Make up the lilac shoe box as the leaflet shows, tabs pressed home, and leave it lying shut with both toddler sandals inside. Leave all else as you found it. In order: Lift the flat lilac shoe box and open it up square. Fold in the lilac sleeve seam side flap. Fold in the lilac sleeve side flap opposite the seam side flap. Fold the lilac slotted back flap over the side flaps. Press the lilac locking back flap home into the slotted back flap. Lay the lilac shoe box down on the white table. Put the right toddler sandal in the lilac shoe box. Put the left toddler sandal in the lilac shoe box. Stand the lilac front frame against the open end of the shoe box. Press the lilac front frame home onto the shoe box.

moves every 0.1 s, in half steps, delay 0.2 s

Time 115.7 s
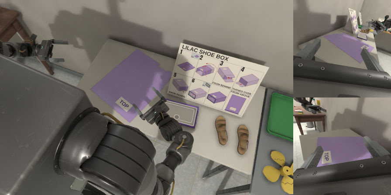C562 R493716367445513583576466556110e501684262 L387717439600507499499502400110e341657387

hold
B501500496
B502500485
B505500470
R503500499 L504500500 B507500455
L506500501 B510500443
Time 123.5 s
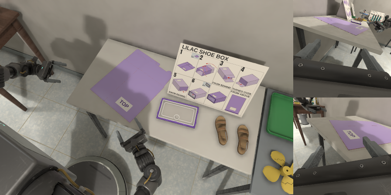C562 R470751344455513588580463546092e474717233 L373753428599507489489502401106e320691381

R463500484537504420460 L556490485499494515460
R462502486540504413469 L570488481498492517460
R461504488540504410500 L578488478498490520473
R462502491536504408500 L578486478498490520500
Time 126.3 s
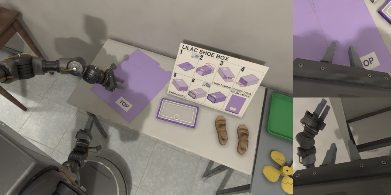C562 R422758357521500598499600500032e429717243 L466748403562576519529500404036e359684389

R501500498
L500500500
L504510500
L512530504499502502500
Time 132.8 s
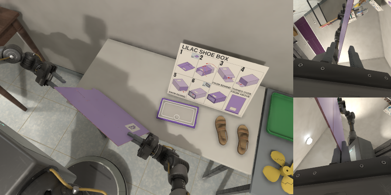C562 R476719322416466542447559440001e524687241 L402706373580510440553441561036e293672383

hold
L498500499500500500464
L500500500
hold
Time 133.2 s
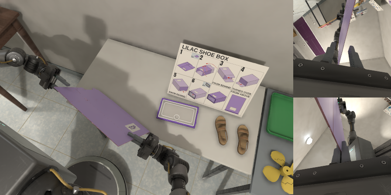C562 R475719322415466542447559440001e524687241 L403706372580510441552440561036e293673383

hold
hold
hold
hold
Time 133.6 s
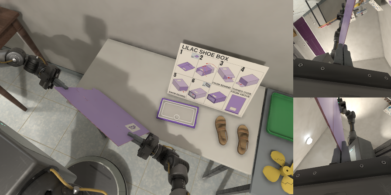C562 R475719322415466542447559440001e524687241 L404706372580510441553440561000e293673383

hold
R500500500500500500535
hold
hold
hold
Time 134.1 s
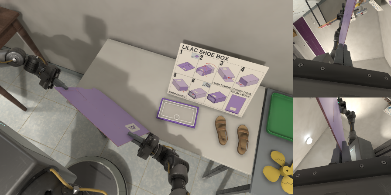C562 R475719322415467542447559440018e524687241 L404706372580510441553440561000e294673383

hold
hold
R514500487
R540500465
R554498450494502499500
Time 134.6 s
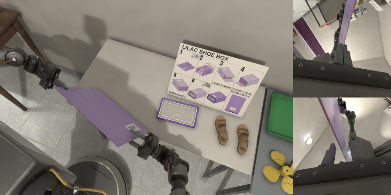C562 R476719321416466542447559440036e525687241 L404706372580510441553440561000e294673383

R547498451486506497500
R524498461472512494500 L499502497493500505500
R498498470455522487500 L497510496482500516500
R486498476447526485500 L498516499474500522500
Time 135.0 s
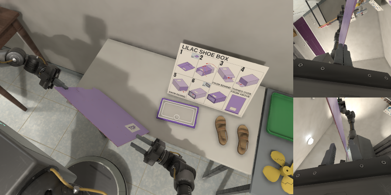C562 R484719313417472548445555436036e527682231 L404706372580510441553442561000e294673383

R484498480452524488500 L499520502473500524500
R491498488466516491500e501462444 L501518503479500518500
Re506476476 L503512504488500509500
hold
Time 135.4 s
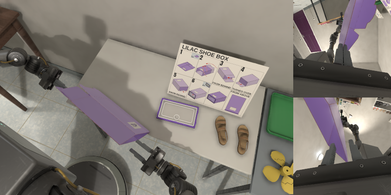C562 R482719309423495564440540431036e525675211 L403709371578511439560459569000e296674383

hold
hold
hold
R498500499
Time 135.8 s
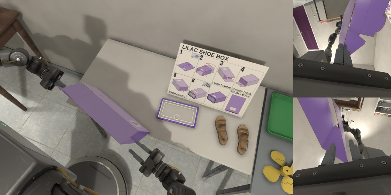C562 R482719309424499565439538430036e526674211 L404710372578511438561462570000e296675383

hold
R498500499
hold
R498500499
hold
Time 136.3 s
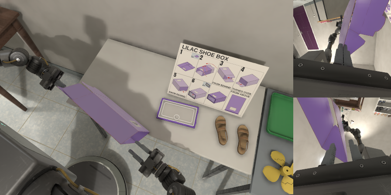C562 R481719309424499565439538430036e526674211 L404710372578511438561462570000e296675383

hold
R480500516500502500500
R461500534
R450498541
R457498538498500499500 L500500500
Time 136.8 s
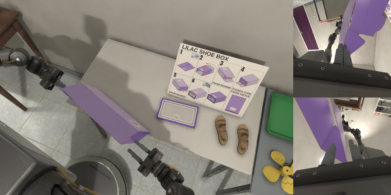C562 R478719311425498566439538431036e525676212 L404710372578511438561462570000e296675383

R473498524
hold
hold
R501500498500500500464
